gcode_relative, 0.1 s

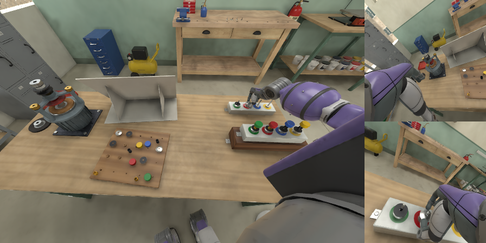R 455 -591 60, 6 7 -100, 75 -66 0, 14, tips 17 26 107, 17 66 108, 7 44 68, -10 41 60. L 339 382 429, 0 0 -100, -100 0 0, 96, tips 15 12 123, 21 -106 124, 4 -106 125, -12 -107 122. Base. Head -24 53. Camera 146 -30 566, 55 -25 -80, -41 -91 0

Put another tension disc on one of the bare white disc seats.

T1 G91 G1 X-0.2 Y0.1 Z-2.2 A0.0 B0.0 C0.0 S11.4
